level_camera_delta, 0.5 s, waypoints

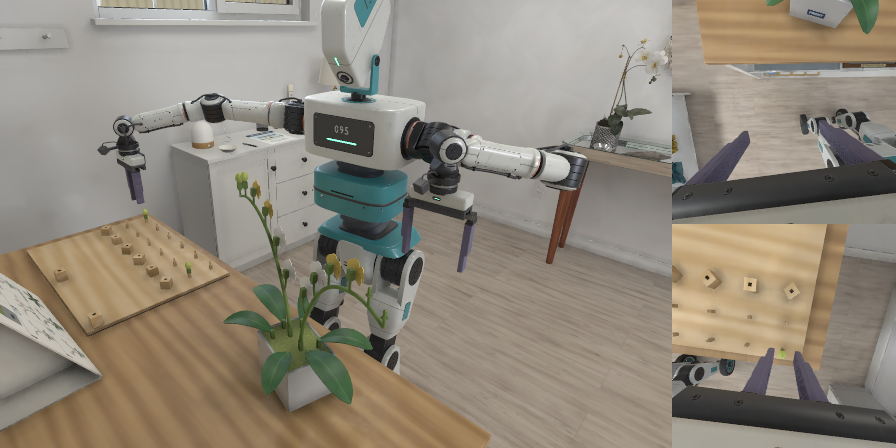R -698 601 1437, -1 100 0, -71 0 70, 36. L 235 496 872, 0 100 0, -81 0 59, 128. Base. Camera 713, 1 43 90, 100 -2 0

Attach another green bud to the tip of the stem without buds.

R507557505500500500500 L500500499
